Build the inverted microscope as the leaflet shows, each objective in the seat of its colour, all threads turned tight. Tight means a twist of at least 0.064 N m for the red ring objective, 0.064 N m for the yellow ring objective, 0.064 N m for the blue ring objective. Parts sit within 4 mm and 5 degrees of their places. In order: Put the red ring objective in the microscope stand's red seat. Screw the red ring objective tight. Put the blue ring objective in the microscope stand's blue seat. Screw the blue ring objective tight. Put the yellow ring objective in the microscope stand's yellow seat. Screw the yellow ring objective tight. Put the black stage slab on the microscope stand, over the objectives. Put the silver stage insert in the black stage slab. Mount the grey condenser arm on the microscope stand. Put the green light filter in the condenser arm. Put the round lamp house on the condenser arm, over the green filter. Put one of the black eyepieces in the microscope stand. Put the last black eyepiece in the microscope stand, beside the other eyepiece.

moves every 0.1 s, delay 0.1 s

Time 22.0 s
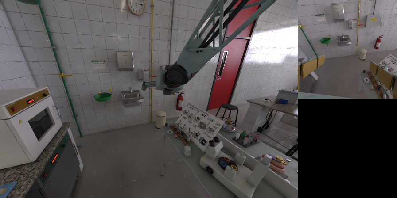C522 R514553416478550584597519515176e549450245

hold
R501503500499502502500
R503507501498504505460
R507514502496508510460
R511522503493513516460
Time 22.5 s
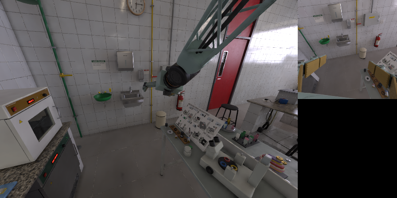C522 R515556416479551583596527507153e548450247

R514528504491517521460
R517533505490520524460
R518536505489523526460
R519536505489524526460
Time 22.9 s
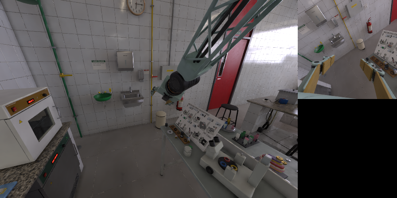C522 R522571418484557581577559474095e547450257

R519536505490524525460
R520536505490525524460
R520535505490525523466
R520535505491526523500
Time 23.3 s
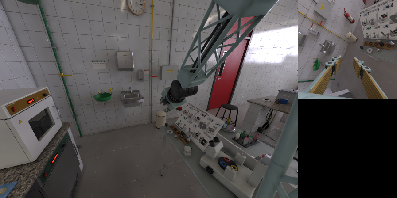C522 R530587420490564576534574442038e546450271

R520536505492527523500
R520536505492527522500
R520536505493528521500
R519536505493529521500
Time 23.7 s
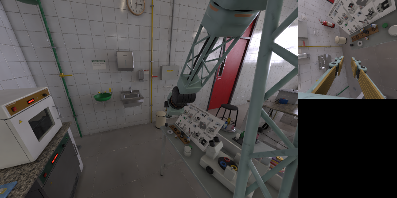C522 R537603423496571571480569430033e545453287

R520537505493529521500
R520537505494529520500
R519538505495530519500
R520537504495531518500
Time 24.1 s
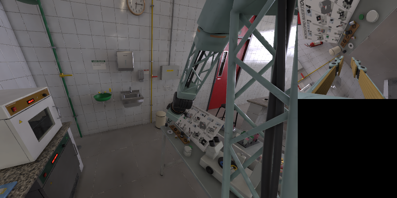C522 R546619425503577564431548445032e546457304

R520537504496531518500
R519538504497531518500
R519538504497532516500
R519538504497532516500
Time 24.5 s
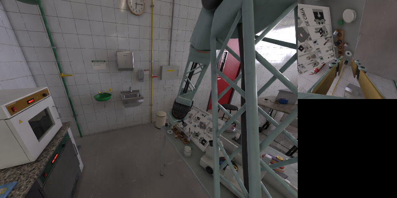C522 R554636427509583556403521485032e546464321

R517536505498530514500
R516535506499527512500
R512530506499520508500
R509524506500513505500
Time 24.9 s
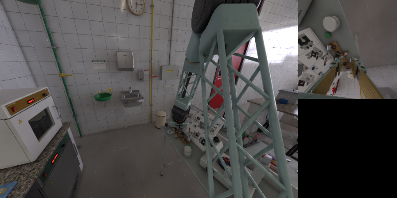C522 R561651430514586548403502525033e548472337

R505516505500507502500
R502509504500502500500
R501504502
hold
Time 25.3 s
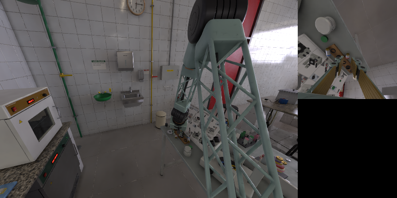C522 R562656432515587547405500531032e549475343

hold
hold
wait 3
R500504502
R501509504
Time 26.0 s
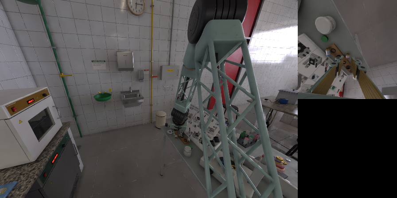C522 R562657432515587548405500530033e549476344

R502516508500499500500
R503521510
R504525512
R503524512500499501500
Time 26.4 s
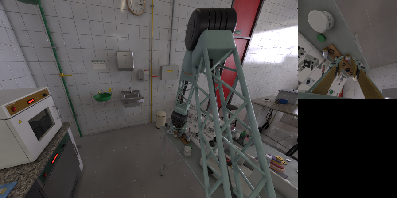C522 R563664436515587547404500530033e549480350

R503519510
R502514507
R500508504
R500504502
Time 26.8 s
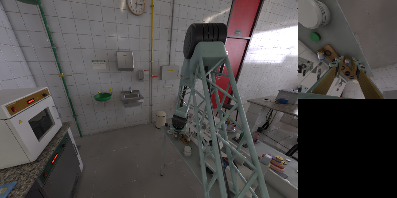C522 R564672440514587547404500529032e551487360

hold
R500500500
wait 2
R500500500500500500482
hold
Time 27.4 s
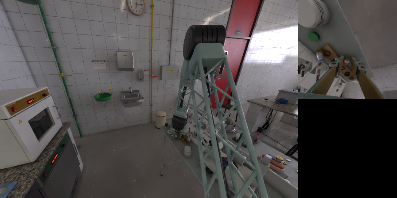C522 R564673440514587548404500529032e551488360

hold
hold
hold
hold
R500497498
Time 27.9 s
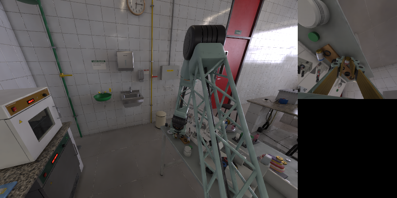C522 R564673440514587548404500529023e551488360

R499494497501501500500
R498491494501504500500
R498490492500507500500
R497491488500511500500
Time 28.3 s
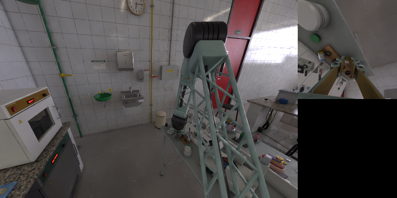C522 R564669438516586548406499534023e549485357

R496494486500515500500
R495497485500518499500
R496499483500519499500
R496500483500519499500
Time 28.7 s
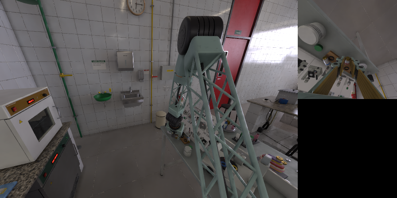C522 R562667431527586543418498557023e541483354

R495500483499519499500
R495502484498519500500
R496504486498518500500
R497507489498514500500
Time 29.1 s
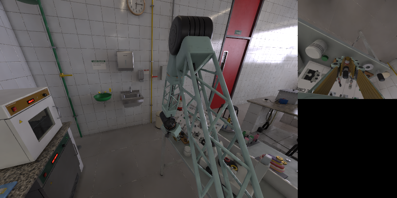C522 R560667424538587533437499577023e534484355

R498510492499510500500
R499511496499506500500
R499510498
R500506499
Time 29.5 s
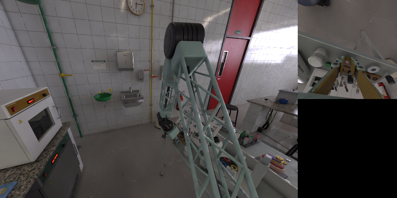C522 R560672422541587527445500584023e531487359

R500503500
hold
hold
hold
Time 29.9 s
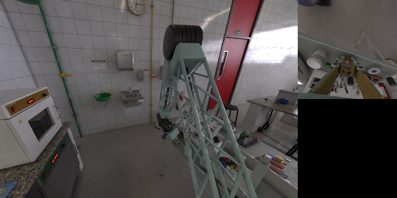C522 R560673422541587527445500583023e531488359

R500501500501500501515
hold
R500501501500500500500
hold
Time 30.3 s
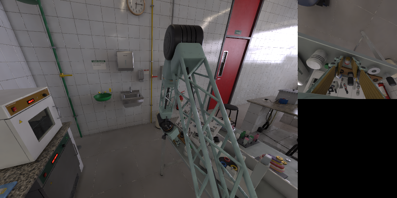C522 R560673422541587528445499583038e531488360

hold
hold
hold
R499495499
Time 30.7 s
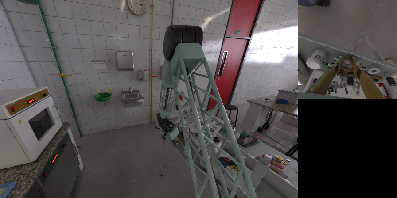C522 R560673422541587528445499584038e531488360

R498490498
R498484498501500503500
R499482499502501507500
R502483501504501514500
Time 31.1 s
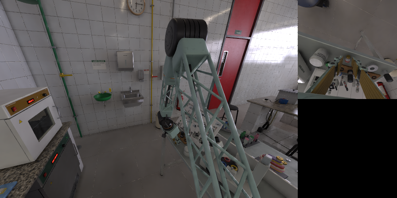C522 R559667421537588529445495584038e533482353

R504486504506502521500
R508489506505502524500
R509492506503502524500
R510495507502501523500
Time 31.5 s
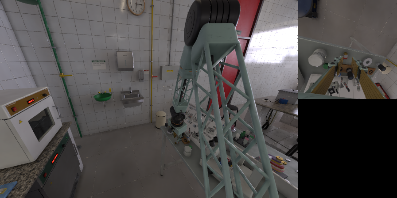C522 R561662424509594534454474585038e551476344

R510495507501501520500
R509495506499500516500
R508496505498499514500
R509495507497499515500
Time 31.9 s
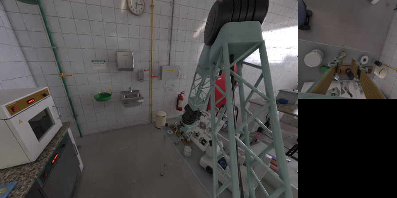C522 R565660426486593533462464585038e565477344

R510494508495498518500
R512495508493496520500
R513494509489493520500
R513494509486491518500
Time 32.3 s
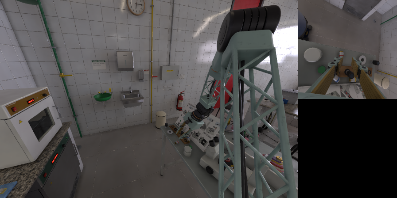C522 R570657430460589520466465588038e581484350

R514495509482488514500
R513495508480486509500
R511498507480486504500
R507501505482488501500
